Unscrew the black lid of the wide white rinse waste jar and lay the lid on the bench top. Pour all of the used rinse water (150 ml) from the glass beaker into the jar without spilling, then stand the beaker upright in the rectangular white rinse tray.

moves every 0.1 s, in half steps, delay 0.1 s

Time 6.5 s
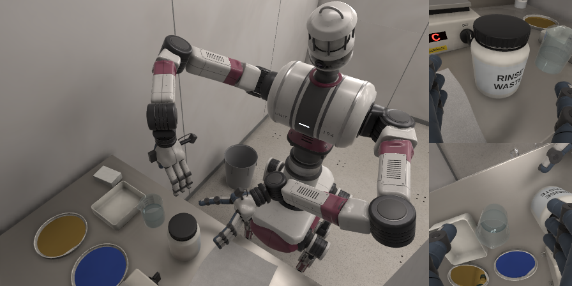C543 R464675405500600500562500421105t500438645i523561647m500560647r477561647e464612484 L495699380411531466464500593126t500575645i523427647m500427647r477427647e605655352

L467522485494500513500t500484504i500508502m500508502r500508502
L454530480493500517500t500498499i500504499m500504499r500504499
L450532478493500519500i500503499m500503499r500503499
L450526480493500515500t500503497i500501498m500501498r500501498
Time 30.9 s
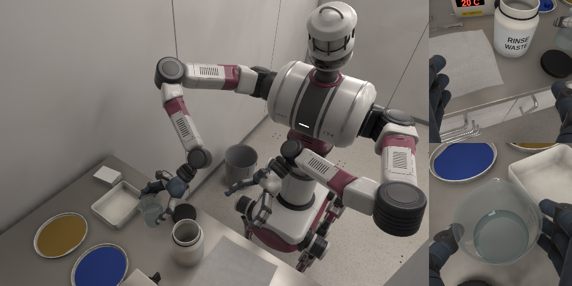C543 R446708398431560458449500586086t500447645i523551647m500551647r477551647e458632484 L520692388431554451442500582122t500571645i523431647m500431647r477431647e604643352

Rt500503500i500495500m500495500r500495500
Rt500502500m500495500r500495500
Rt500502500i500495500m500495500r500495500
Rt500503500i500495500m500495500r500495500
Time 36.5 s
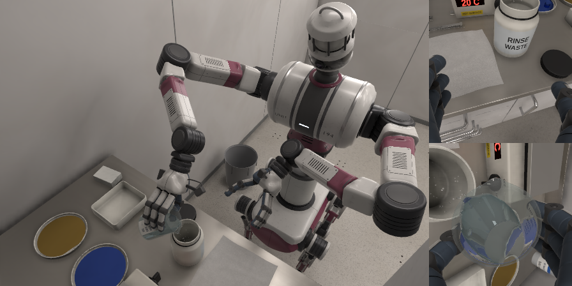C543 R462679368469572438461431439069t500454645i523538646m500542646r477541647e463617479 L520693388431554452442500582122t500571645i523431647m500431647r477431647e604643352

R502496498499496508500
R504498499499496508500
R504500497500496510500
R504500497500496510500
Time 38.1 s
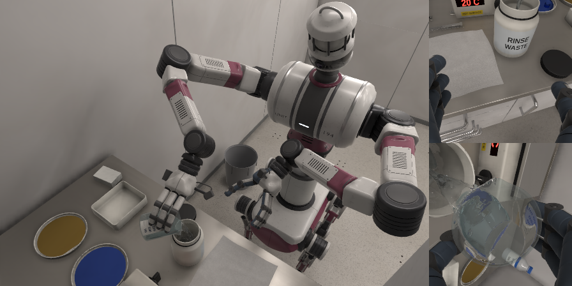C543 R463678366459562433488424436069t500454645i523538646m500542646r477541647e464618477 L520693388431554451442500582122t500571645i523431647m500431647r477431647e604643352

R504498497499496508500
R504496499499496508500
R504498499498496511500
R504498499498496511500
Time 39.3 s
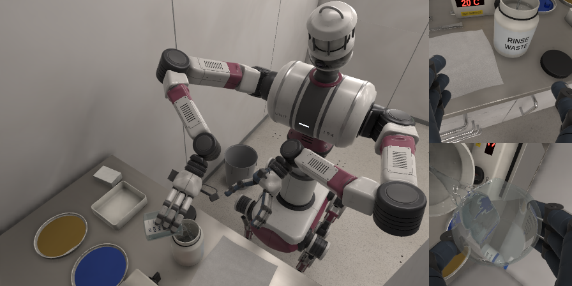C543 R466677365454553428508422438069t500454645i523538646m500542646r477541647e463621477 L520692388431554451442500582122t500571645i523431647m500431647r477431647e604643352

R506498499496494513500
R506498501497494517500
R510496500497492519500
R510496500495490519500
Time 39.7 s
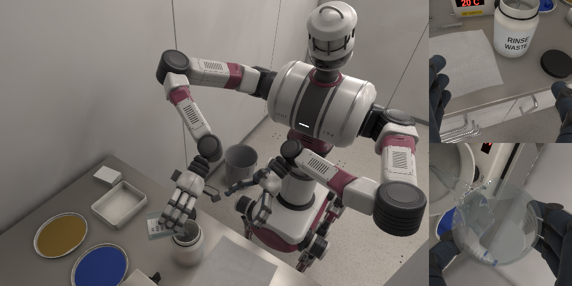C543 R467676365452545425520422441069t500454645i523538646m500542646r477541647e463621476 L520693388431554451442500582122t500571645i523431647m500431647r477431647e604643352

R510496500494490521500
R510496500494490521500
R510496500495492519500
R506498501494494515500
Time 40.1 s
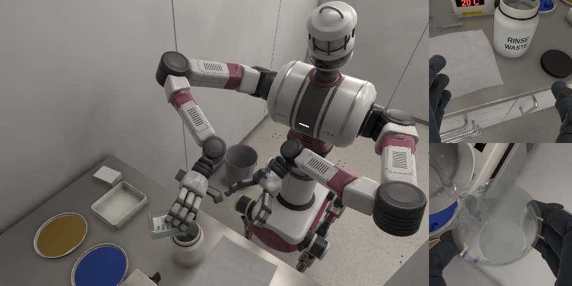C543 R469675365452535419536424446069t500454645i523538646m500542646r477541647e462623476 L520693388431554451442500582122t500571645i523431647m500431647r477431647e604643352

R504500501
R502500502498498502500
hold
hold
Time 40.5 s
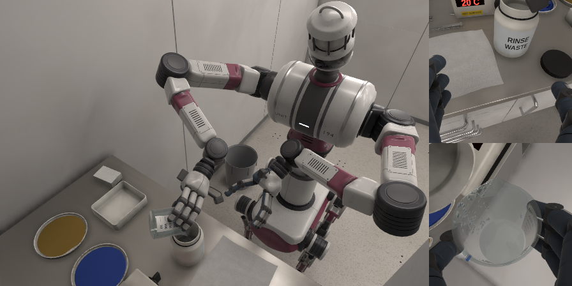C543 R470675365452530418541425448069t500454645i523538646m500542646r477541647e462624476 L520693388431554451442500582122t500571645i523431647m500431647r477431647e604643352

hold
R496496499503504491500
R490494500504510479500
R482490503506516466500
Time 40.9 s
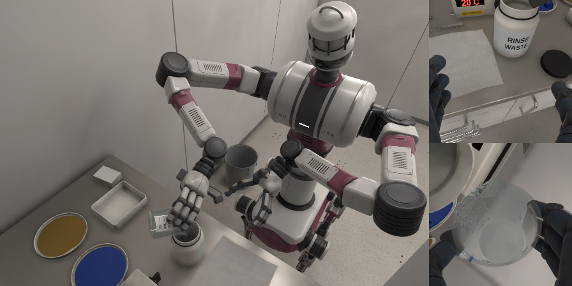C543 R470675365452532418539424447069t500454645i523538646m500542646r477541647e462623476 L520693388431554451442500582122t500571645i523431647m500431647r477431647e604643352

R473490509506522454500e497490519
R464492516500528451500
R456500526492532453500
R447506535482536456500
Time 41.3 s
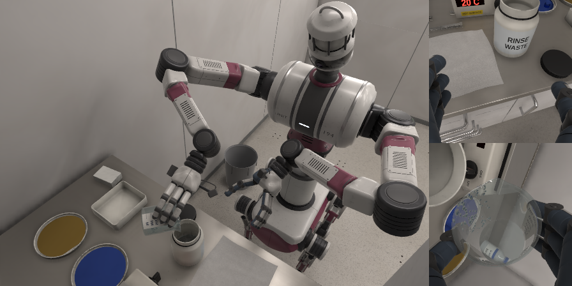C543 R464673367452549427506419442069t500454645i523538646m500542646r477541647e462621480 L520693388431554452442500582122t500571645i523431647m500431647r477431647e604643352

R439514545473540460500
R434518552467542463500e481526556
R433520556465544463500e486524551
R435518556465546463500e490516548
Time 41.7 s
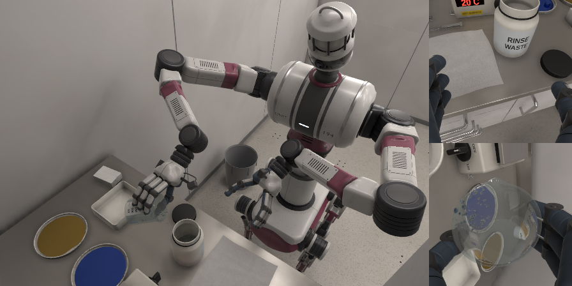C543 R452676377448551432466414462069t500454645i523538646m500542646r477541647e458627490 L520693388431554452442500582122t500571645i523431647m500431647r477431647e604643352

R435522556466546465500e492518546
R432520554466544465500e495512543
R433520556465544463500e496518545
R435518556465546463500e495524543
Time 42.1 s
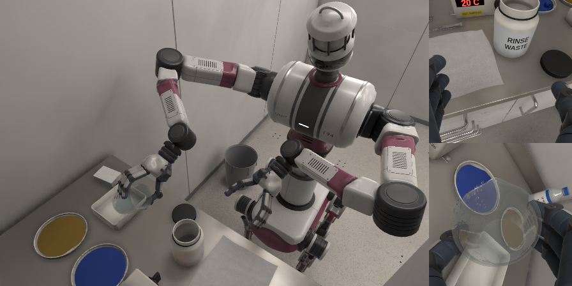C543 R435681390438549438434425505069t500454645i523538646m500542646r477541647e456631500 L520692388431554452442500582122t500571645i523431647m500431647r477431647e604643352

R435522556466546465500e498516537
R434520554466546465500e500514535
R436520552466544465500e500520535
R447532544465544463500e499516520
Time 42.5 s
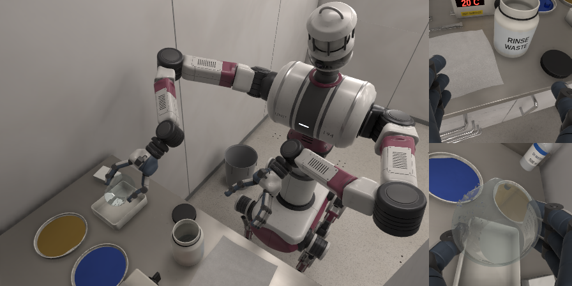C543 R421685403432552447426451546069t500454645i523538646m500542646r477541647e456635509 L520692388431554452442500582122t500571645i523431647m500431647r477431647e604643352

R459546531466546465500e499510504
R476558516466546465500e497506484
R491564508468542467500e497506470
R498560502475532474500e497508472
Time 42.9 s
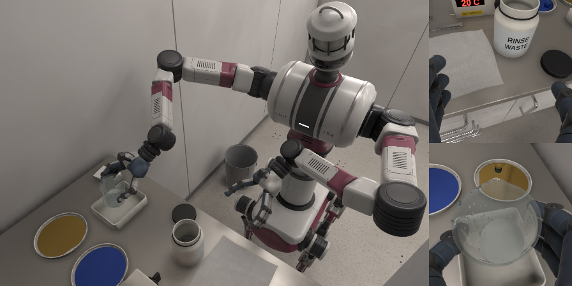C543 R414696409431557456439485578069t500454645i523538646m500542646r477541647e455638510 L520693388431554451442500582122t500571645i523431647m500431647r477431647e604643352

R500548500483522485500e498506476
R502534502492512491500e499500482
R502522500e500498488
R500514498500500500500e499502496
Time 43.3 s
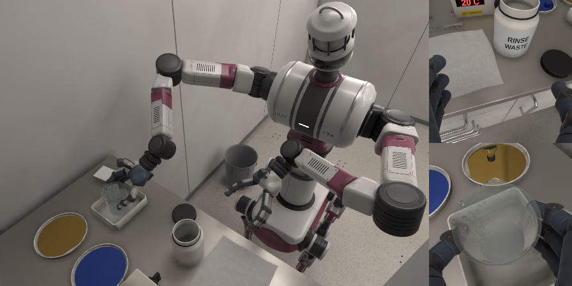C543 R413706409431560460450500586069t500454645i523538646m500542646r477541647e455639505 L520693388431554451442500582122t500571645i523431647m500431647r477431647e604643352

R500510500e500502498
hold
hold
hold
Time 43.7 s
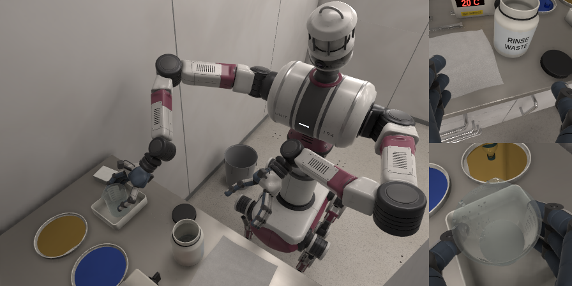C543 R413707409431560460450500586069t500454645i523538646m500542646r477541647e455639504 L520692388431554451442500582122t500571645i523431647m500431647r477431647e604643352

hold
Rt500519498i500490499m500490499r500490499
R500502500500498500500t500506500i500497500m500497500r500497500
Rt500499500i500501500m500501500r500501500
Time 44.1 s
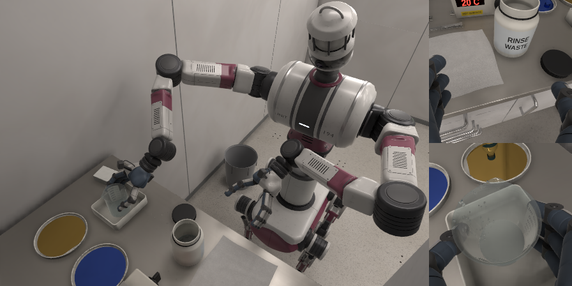C543 R413707409431560459449500586070t500454645i523538647m500542646r477541647e455639504 L520693388431554451442500582122t500571645i523431647m500431647r477431647e604643352

Rt500498500i500502500m500502500r500502500
Rt500497500i500503500m500503500r500503500
R500498502t500496500i500504500m500504500r500504500
R505490505t500492500i500511500m500508500r500508500
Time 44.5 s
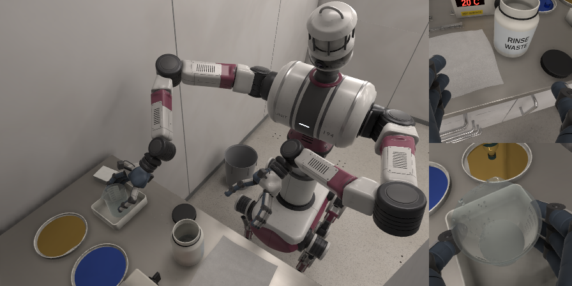C543 R414708409431560459449500586075t500451645i523541647m500544646r477544647e455639505 L520693388431554451442500582122t500571645i523431647m500431647r477431647e604643352

R514480508t500494500
R522464510500502500500t500498500
R529448517
R536436522
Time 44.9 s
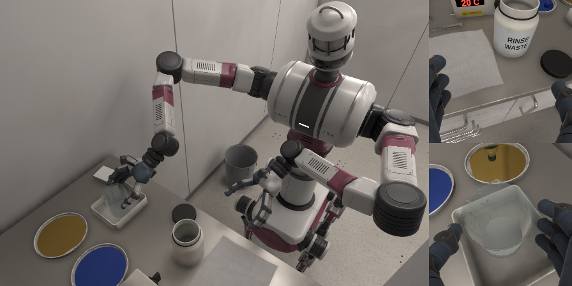C543 R417702411431560460449500586087t500446645i523551647m500551646r477551647e455638507 L520693388431554451442500582122t500571645i523431647m500431647r477431647e604643352

R543428525
R547422526
R545422527500500500500
R534438523
